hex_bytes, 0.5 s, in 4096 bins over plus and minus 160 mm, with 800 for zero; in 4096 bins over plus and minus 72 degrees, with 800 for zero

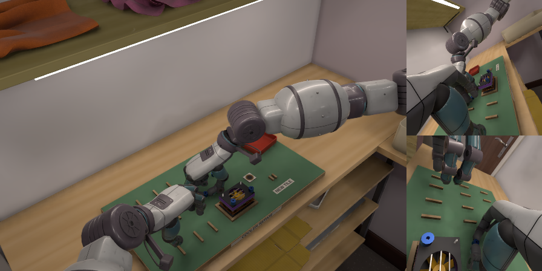R -22 781 700, 0 100 0, -99 0 -17, 0, tips 24 42 133, 27 71 135, 9 54 84. L -62 701 543, 17 94 30, -48 34 -81, 62, tips 21 -17 153, 34 -98 154, 9 -99 154. Base. Camera 799, -2 63 78, 100 3 0

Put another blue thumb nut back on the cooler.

8207DF519800800800FFF80080080080080080080080E7D68008008008008008007B9800800800800800800800800800800800800
